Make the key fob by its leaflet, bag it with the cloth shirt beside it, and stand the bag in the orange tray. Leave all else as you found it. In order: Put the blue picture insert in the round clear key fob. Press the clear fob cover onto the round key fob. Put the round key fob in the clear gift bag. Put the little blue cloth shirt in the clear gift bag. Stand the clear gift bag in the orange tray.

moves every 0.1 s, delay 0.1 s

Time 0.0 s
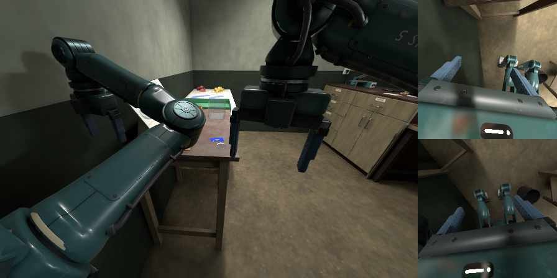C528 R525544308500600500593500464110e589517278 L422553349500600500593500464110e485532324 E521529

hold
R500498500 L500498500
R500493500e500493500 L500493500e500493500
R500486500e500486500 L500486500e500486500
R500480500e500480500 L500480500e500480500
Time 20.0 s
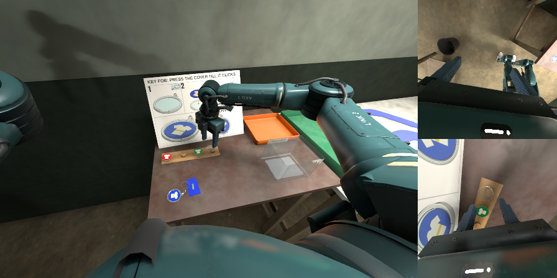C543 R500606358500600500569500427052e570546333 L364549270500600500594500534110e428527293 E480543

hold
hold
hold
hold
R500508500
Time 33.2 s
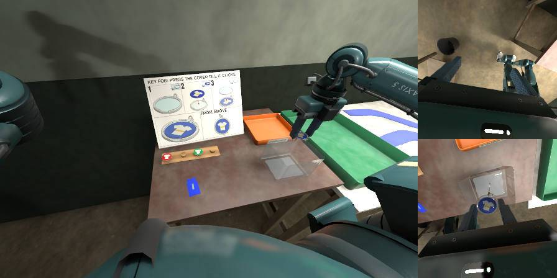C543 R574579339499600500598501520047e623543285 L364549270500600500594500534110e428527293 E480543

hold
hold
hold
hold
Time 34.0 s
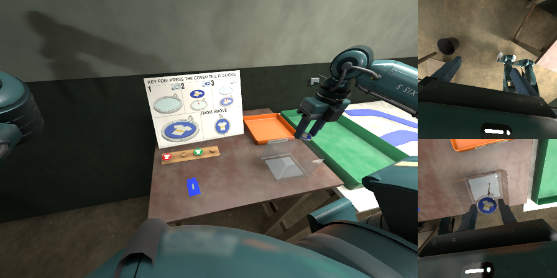C543 R577581340500600500597500523047e624543283 L364549270500600500594500534110e428527293 E480543

R501541498500502500500e503503493
R501547498e503501494
R501549498500501500500e501501499
R500547499e500501503
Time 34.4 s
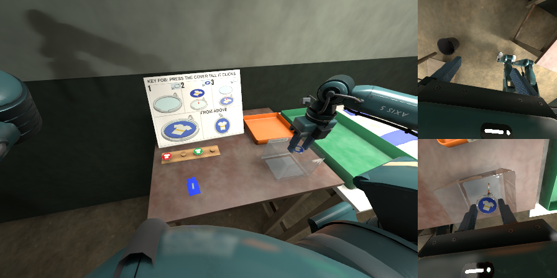C543 R578598339500600500598500520047e625543280 L364548270500600500594500534110e428527293 E480543

R500543499e499501505
R499533497e499501504
R498522495e500500502
R498515494e500500501
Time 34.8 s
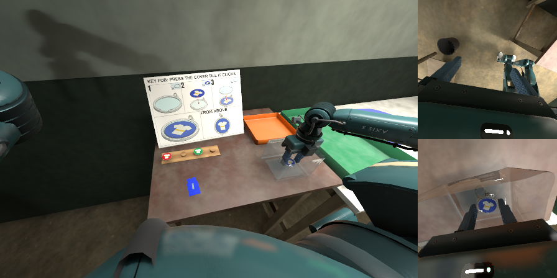C543 R577615338500600500598500520047e625544282 L364548270500600500594500534110e428527293 E480543

R498512493500500500508e500500500
R498507495e500501500
Re500501500
hold
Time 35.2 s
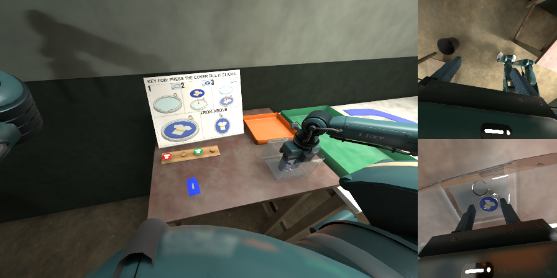C543 R577619336500600500598500520055e625544282 L364548270500600500594500534110e428527293 E480543

hold
hold
R500490500
R500478501
R500463501
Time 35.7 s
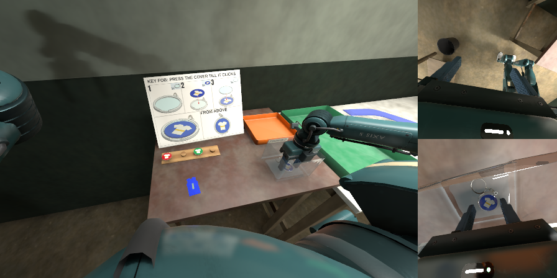C543 R577618336500600500598500520055e625544281 L364548270500600500594500534110e428527293 E480543

R500452500
R499446500
R496447499
R482457497500499500500
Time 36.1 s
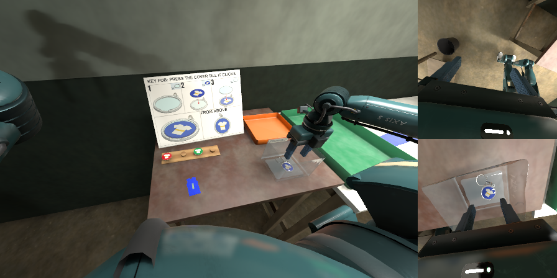C543 R577599336500600500598500520055e626543279 L364548270500600500594500534110e428527293 E480543

R466472493
R453487491499498500500
R447497489499498500500e483498538
R445503489500498500500e479495541 Le501498500
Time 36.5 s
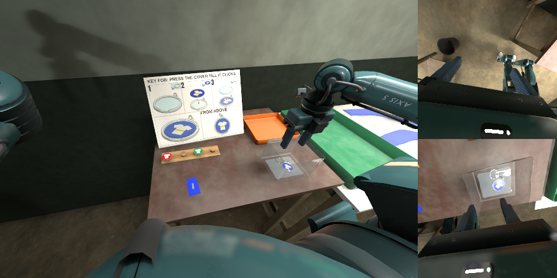C543 R564586333500600500598500521055e623543287 L364548270500600500594500534110e428527293 E480543

R446505489500498500489
R446507489500498500500
R446511488499497500500
R446514489
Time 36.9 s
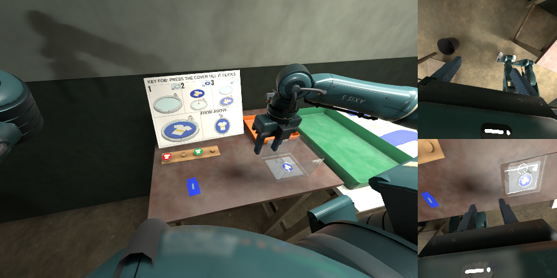C543 R541588329501600500597499524045e612542306 L364548270500600500594500534110e428527293 E480543

R448516490500498501500
R448518490500498501500e455504535
R448519489500498501500e451504532
R448519489500498501500e448506527
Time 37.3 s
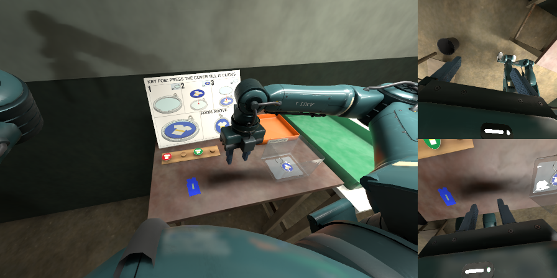C543 R519595324501600500596499527044e594543322 L364549270499600500594500534110e428527293 E480543

R449519490500498500500e448507523
R449519490500498500500
R453517491501498501500
R462514492501498501500
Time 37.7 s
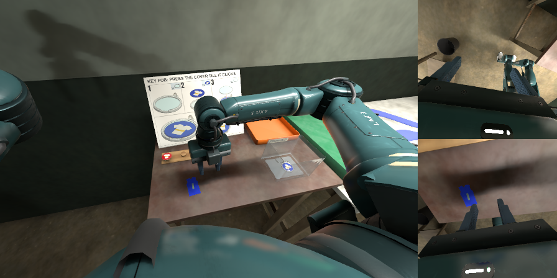C543 R499601320501600500595499530044e570545333 L364548270499600500594501534110e428527293 E480543

R475510495
R487505498
R496501500
hold
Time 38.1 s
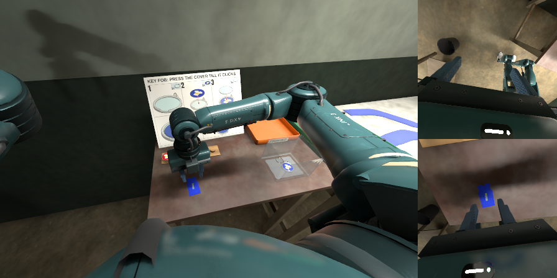C543 R485607317500600500595499532044e558548335 L364548270500600500594500534110e428527293 E480543

hold
R500509500500500500497
R499520499
R499526499
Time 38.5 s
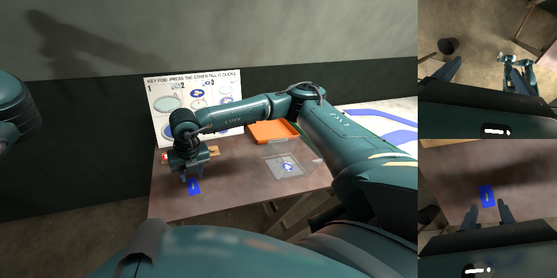C543 R485608317500600500595500532044e558549335 L364548270500600500594500534110e428527293 E480543

R499527499500501500500
R500523500
R501517500500500500497
R500508500500500501497
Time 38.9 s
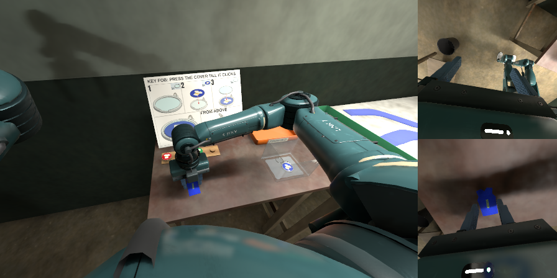C543 R484619316500600500595500531041e557554334 L364548270500600500594500534110e428527293 E480543

R500502500500500500497
R501503500500500500497
R501503500500500500497
R501503500500500500497
